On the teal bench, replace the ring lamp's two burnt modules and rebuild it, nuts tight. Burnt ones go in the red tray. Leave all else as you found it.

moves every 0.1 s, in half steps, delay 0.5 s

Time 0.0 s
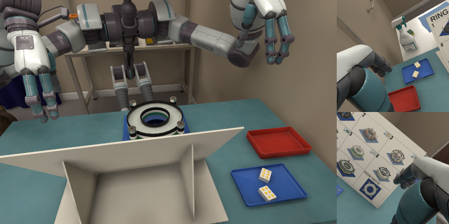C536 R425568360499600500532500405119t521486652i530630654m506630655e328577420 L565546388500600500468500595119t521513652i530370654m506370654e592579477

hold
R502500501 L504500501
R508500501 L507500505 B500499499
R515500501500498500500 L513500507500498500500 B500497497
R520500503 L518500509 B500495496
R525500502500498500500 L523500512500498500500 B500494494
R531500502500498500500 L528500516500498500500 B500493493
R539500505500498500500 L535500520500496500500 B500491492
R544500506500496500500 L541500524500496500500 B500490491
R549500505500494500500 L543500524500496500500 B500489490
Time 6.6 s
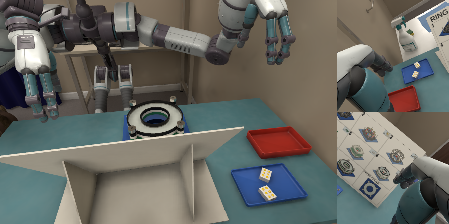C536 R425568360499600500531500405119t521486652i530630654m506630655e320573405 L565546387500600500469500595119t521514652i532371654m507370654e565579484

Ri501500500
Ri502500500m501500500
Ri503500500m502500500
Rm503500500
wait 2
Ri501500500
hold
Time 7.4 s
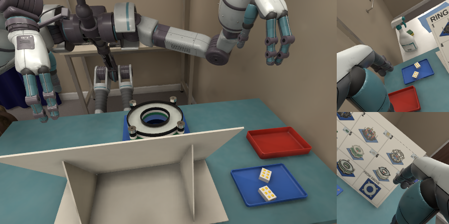C536 R425568360499600500531500405119t521486652i531629654m506630655e320573405 L565546387500600500469500595119t521514652i534371654m509370654e565579484

R504502504t500502501i500495501m500498500 L496504499t500498501i500505501m500502500
R520510519500502500500t500505501i500492501m500494500e496476499 L474520492500504500500t500495501i500508501m500506500e509494522
R537518536t500508501i500490500m500491500e491450497 L452538484500510500500t500492501i500511500m500509500e518486542
R550524554500504500500t500510501i500490500m500490500e507458496 L436554480500514500500t500489501i500510500m500510500e515494537
R560530564t500512501i500490500m500489500e521464493 L425562477499516501500t500488501i500510500m500511500
R566534564500504500500i500490500m500489500e534468491 L420568473499516501500i500510500m500511500
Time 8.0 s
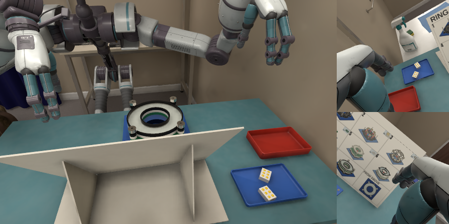C536 R425568360499600500531500405119t521486652i534629654m509630655e320573405 L565546387500600500469500595119t521514652i534371654m509370654e565579484

R565534563500506500500i500489500m500489500e537462491 L419568472500516503500i500511500m500511500
R565534565501506499500t500501498i500489500m500489500e542468491 L419566472500516503500t500499498i500511500m500511500
R563530567501504499500t500504499i500489500m500489500e548456494 L419564474499516501500t500496499i500511500m500511500
R563532564500504500500t500508499i500489500m500489500e554460493 L419564474500516500500t500492499i500511500m500511500
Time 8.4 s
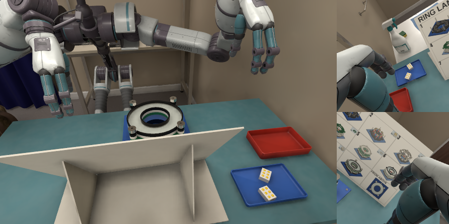C536 R430571366499600500530500405109t521492653i533619655m509623654e320566404 L558552385501600500473500596109t521508653i534381655m509377654e567577490

R563530564500504500500t500510500i500489500m500489500e555456495 L420566473501516501500t500490500i500511500m500511500
R565534565501504499500t500511500i500489500m500489500e557438499 L420568473500516503500t500489500i500510500m500511500
R562532560501504499500t500511500i500495500m500490500e561436503 L425564474499516501500t500489500i500505500m500510500
R546530547500504500500t500511500i500496500m500495500 L440556481499512501500t500489500i500504500m500505500
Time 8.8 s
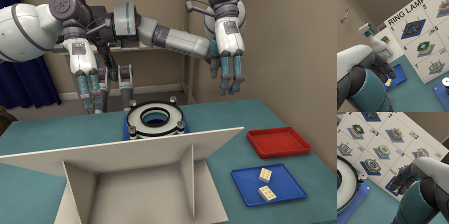C536 R446579382499600500526500403083t522503654i533604655m509608654e329559402 L538568379500600500486500599083t522497654i534396655m509392654e565585488

R532526533t500511500m500496500 L459542488499508501500t500489500m500503500
R514518517t500499500m500499500 L476526493t499500500
R504504504501500499500t501510498i500493499m500493498 L493508496500502500500t500489498i499507499m500507498
Rt500501500i501500500m500499500 L500500500t500499500i500499500m500501500
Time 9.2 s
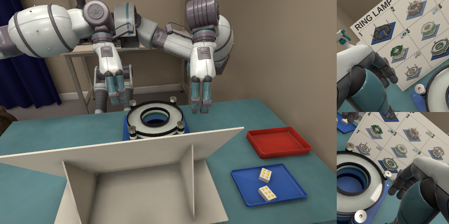C536 R458586394499600500523500403062t522511653i533592655m509596655e341547401 L523580374500600500497500600062t522489653i534408655m509405654e561593483

Rt500505500i500501500 Lt500495500i500499500
R500500500t500505500i499500500m500499500 Lt501490498i500503499m500503499
Rt499499500i500502500m500502500 Lt500499500i500499500m500499500
R499512499t499500500i500501500m500501500 L501510499
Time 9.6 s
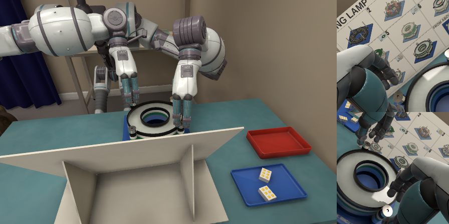C536 R467592404499600499521500402042t522524653i533587655m509587655e350545401 L511591370500600500505500600042t522475653i534413655m509412654e558598481

R497526500 L503524500499498501500
R497532500t500501500 L501528501t500502501
R499526499 L500522500499500499500
R496516485 L493514487
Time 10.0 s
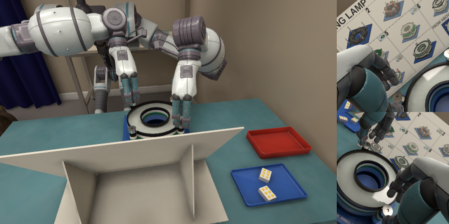C536 R467592404500600500521500402037t522528653i533585654m509585654e350545401 L511591370500600500505500600035t522470653i533415654m509415654e558598481

R489506462 L480506466
R488500452 L477500458
R492500456 L482500461
R504502465t501510499 L498502465t500491499
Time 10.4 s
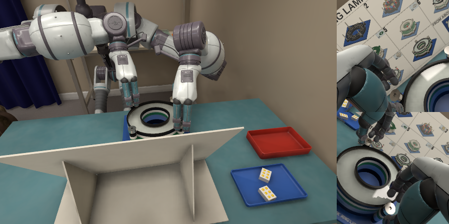C536 R467596404500600500521500402037t521528653i533586654m509586654e349547401 L511595370499600499504501600037t521471653i533414654m509414654e558600483

R519502471t503512499 L512504467t498488498
R531500482t505512499 L526504475t495487498
R535500498t506509500 L535502489t492491498
R531500514t507504500 L535500504t490496499
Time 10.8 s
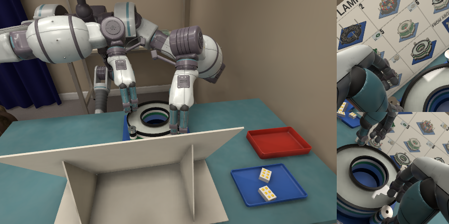C536 R466598399499600500521500402043t521523654i533586654m509586654e346548401 L509597366500600499505501600043t521477654i533414654m509414654e555602478

R522500524t505499501 L529500519t492502500
R509500528t503495501 L516500527t495506501
R495500531t501493502 L503500531t498508501
R483500526t499491502 L488500527t500509501
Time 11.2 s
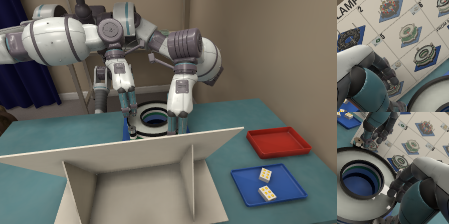C536 R467598392500600500521501402035t518531652i533586654m509586654e347549401 L508597358500600500504500600035t528469653i533414654m509414654e552602473

R472500517t495488502 L478498520t502508501
R466500503t492487501 L470498510t505507502
R466502489t488488501 L466498498t508504502
R471502475t487495500 L470500482t510500501
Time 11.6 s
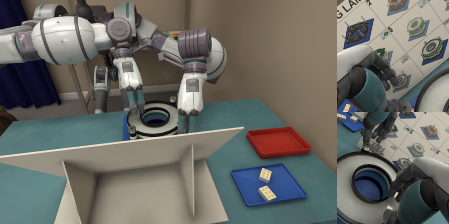C536 R472598396500600500521500402027t525538652i533586654m509586654e352548401 L515597361500600499504501600028t517462651i533414654m509414654e555601477

R484502465t487504499 L478502471t511495500
R502502466t491509498 L494504466t508489499
R518502473t496511498 L511502469t503486499
R527500487t501509499 L524500478t499487499
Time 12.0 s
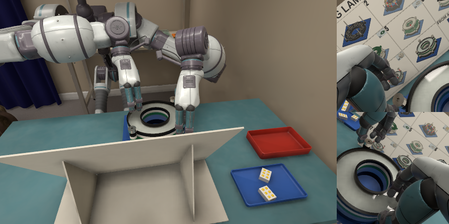C536 R470598400500600500521500402034t533532653i533586654m509586654e349548401 L513597365500600499505501600038t513472652i533414654m509414654e556601480

R531498499t504507500 L531500491t496492499
R527500512t507505500 L533500504t492495499
R522502524t509501501 L530500515t490500500
R512502531t510496502 L520502525t490506501
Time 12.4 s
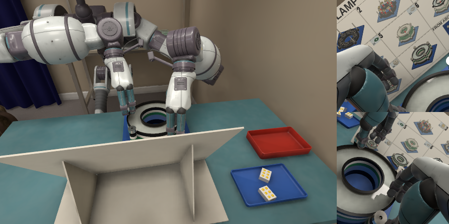C536 R465598394500600500521500402044t515522653i533586654m509586654e345548401 L507597361500600499505501600046t527479654i533414654m509414654e553602474

R501502534t510491503 L508502532t491511502
R486502531t507485504 L492502531t495515503
R472502523t502481504 L476500524t499516503
R465504508t496479503 L469500512t503512502
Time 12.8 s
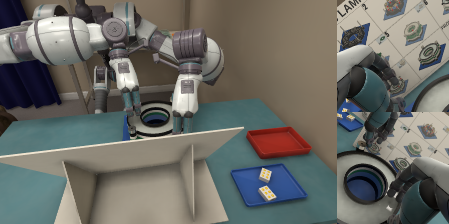C536 R470598393500600500521500402030t513535651i533586654m509586654e350548401 L511597358500600499504501600028t529462652i533414654m509414654e553602474

R465506491t492482502 L466498498t506508501
R473504476t490491500 L471500483t508503500
R487502468t489501500 L480500472t509497500
R502500469t491508499 L495502468t508491500
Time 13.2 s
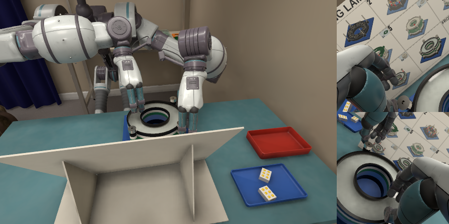C536 R472597398500600500521500402023t528542651i533586654m509586654e352547401 L514597364500600499505501600030t515464652i533414654m509414654e556601480

R515500473t494513499 L511502469t504486499
R525502483t499516499 L524502476t499484499
R532502495t505516499 L532502487t494485498
R533500509t509514499 L535502501t491490498
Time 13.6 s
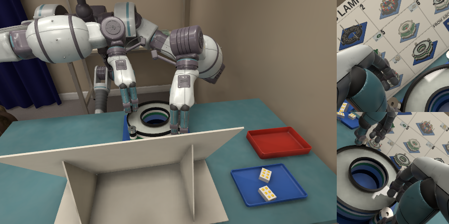C536 R466598399500600500521500402049t529517654i533586654m509586654e346548401 L509596365500600499505501600047t515481654i533414654m509414654e555602478

R526500522t511507500 L533500515t489496499
R513500532t512501501 L522502526t490503500
R498500534t509495502 L506502534t492509502
R483502529t506490502 L491500530t495513502
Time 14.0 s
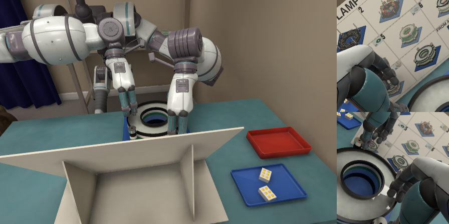C536 R467598392500600500521500402045t511521653i533586654m509586654e347548401 L508597359500600500505500600041t531475654i533414654m509414654e552602473

R472502520t501486503 L478500523t499514503
R472504509t496484503 L478500514t503512502
Rt491485503 Lt507508502
Rt490489501 L493500499t508503501
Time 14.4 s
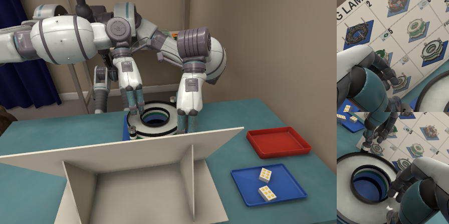C536 R472598395500600500521500402025t521541651i533586654m509586654e352547401 L514596360500600499504501600024t521458650i533414654m509414654e555601477

Rt488496500 Lt507499500
Rt489501499 Lt506496500
Rt490504499 Lt506494500
Rt493507499 Lt505492500
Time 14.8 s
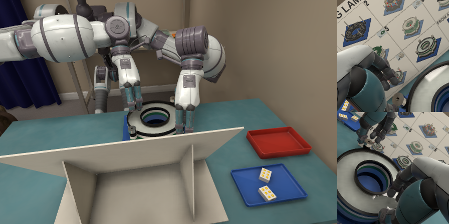C536 R470597400500600500521500402030t534536652i533586654m509586654e350547401 L513597366500600499505501600037t513471652i533414654m509414654e556601480

Rt495508499 Lt504491499
Rt497510499 Lt503491499
Rt499511499 Lt503490499
Rt501512499 Lt503489499
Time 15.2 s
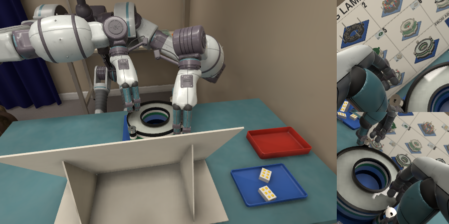C536 R468598400500600500521500402046t523520654i533586654m509586654e349547401 L511597366500600499505501600045t520478654i533414654m509414654e556601480

R496500493t502513498 L497500494t503488498
R488500486t503513498 L487500490t502487498
R481500479t503514498 L477502483t502486498
R483500469t503516498e479510499 L478502473t502485498
